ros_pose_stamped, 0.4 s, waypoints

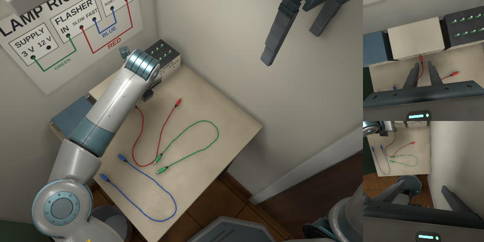R 459 -249 440, 0 0 -100, 0 -100 0, 128. L 728 17 91, 30 4 -95, 13 -99 0, 30. Base. Camera 285 141 813, 37 -25 -90, -56 -83 1
right_pose: {position: {x: 0.4586, y: -0.2490, z: 0.4397}, orientation: {x: 1.000, y: 0.001, z: -0.001, w: 0.001}}
right_gripper: {position: 0.1276}
left_pose: {position: {x: 0.7278, y: 0.0166, z: 0.0906}, orientation: {x: -0.986, y: -0.066, z: -0.153, w: 0.010}}
left_gripper: {position: 0.0298}
base: {forward: 0.0000, left: 0.0000, turn_left: 0.000}

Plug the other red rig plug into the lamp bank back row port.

right_pose: {position: {x: 0.4585, y: -0.2495, z: 0.4397}, orientation: {x: 1.000, y: 0.000, z: 0.000, w: 0.000}}
right_gripper: {position: 0.1280}
left_pose: {position: {x: 0.7020, y: -0.0403, z: 0.0917}, orientation: {x: -0.959, y: 0.232, z: -0.156, w: -0.038}}
base: {forward: 0.0002, left: 0.0001, turn_left: 0.000}
